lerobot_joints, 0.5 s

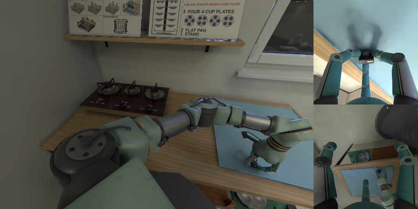R joints 123 64 -89 121 -114 140 98, 346 -321 302, 0 0 -100, 0 100 0, 142, tips 0 -82 147, 71 41 147, -71 41 147. L joints 78 2 -82 65 -141 111 56, 557 -40 23, 0 0 -100, 87 49 0, 31, tips 0 25 145, 20 -11 145, -19 -12 145. Torso joints 372. Base. Head 50 40. Camera 80 63 557, 48 59 -65, 77 -64 0
{"right_j1.pos": 123.1, "right_j2.pos": 64.5, "right_j3.pos": -88.5, "right_j4.pos": 120.8, "right_j5.pos": -114.4, "right_j6.pos": 139.6, "right_j7.pos": 97.8, "right_grip.pos": 100, "right_thumb_x.pos": 0.0, "right_thumb_y.pos": -81.8, "right_thumb_z.pos": 146.7, "right_index_x.pos": 70.8, "right_index_y.pos": 40.8, "right_index_z.pos": 146.7, "right_middle_x.pos": -70.7, "right_middle_y.pos": 40.8, "right_middle_z.pos": 146.7, "left_j1.pos": 77.6, "left_j2.pos": 1.5, "left_j3.pos": -82.1, "left_j4.pos": 65.3, "left_j5.pos": -140.9, "left_j6.pos": 111.3, "left_j7.pos": 56.2, "left_grip.pos": 22, "left_thumb_x.pos": 0.0, "left_thumb_y.pos": 25.1, "left_thumb_z.pos": 145.3, "left_index_x.pos": 19.6, "left_index_y.pos": -10.9, "left_index_z.pos": 144.8, "left_middle_x.pos": -19.4, "left_middle_y.pos": -11.5, "left_middle_z.pos": 145.1, "t1.pos": 372.4, "forward.pos": 0.0, "left.pos": 0.0, "turn_left.pos": 0.0, "pan.pos": 50.5, "tilt.pos": 40.1}

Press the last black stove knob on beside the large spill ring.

{"right_j1.pos": 123.1, "right_j2.pos": 64.4, "right_j3.pos": -88.5, "right_j4.pos": 120.8, "right_j5.pos": -114.4, "right_j6.pos": 139.6, "right_j7.pos": 97.9, "right_grip.pos": 100, "right_thumb_x.pos": 0.0, "right_thumb_y.pos": -81.8, "right_thumb_z.pos": 146.7, "right_index_x.pos": 70.7, "right_index_y.pos": 40.8, "right_index_z.pos": 146.8, "right_middle_x.pos": -70.7, "right_middle_y.pos": 40.8, "right_middle_z.pos": 146.8, "left_j1.pos": 79.7, "left_j2.pos": 18.7, "left_j3.pos": -81.4, "left_j4.pos": 91.3, "left_j5.pos": -139.3, "left_j6.pos": 117.5, "left_j7.pos": 62.4, "left_grip.pos": 11, "left_thumb_x.pos": 0.0, "left_thumb_y.pos": 9.4, "left_thumb_z.pos": 138.7, "left_index_x.pos": 0.3, "left_index_y.pos": -0.2, "left_index_z.pos": 134.2, "left_middle_x.pos": 1.0, "left_middle_y.pos": 0.7, "left_middle_z.pos": 133.5, "t1.pos": 372.4, "forward.pos": 0.0, "left.pos": 0.0, "turn_left.pos": 0.0, "pan.pos": 50.5, "tilt.pos": 40.1}
